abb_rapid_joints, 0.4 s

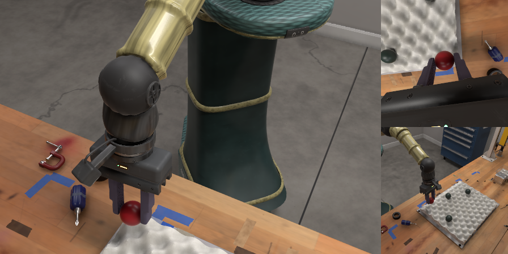R joints 37 61 -11 54 12 56 -7, 585 -454 124, 13 -11 -99, -65 -76 0, 38. Torso joints 730. Camera 985 -484 679, -69 22 -69, 30 95 0
MoveAbsJ [36.5,60.6,-10.8,54.4,11.7,55.9,-6.6], vmax, fine, tool0;
g_MoveTo 38.3;
Set_torso [730.0];

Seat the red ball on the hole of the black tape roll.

MoveAbsJ [40.6,51.6,-11.3,72.8,12.8,46.4,-8.6], vmax, fine, tool0;
g_MoveTo 32.4;
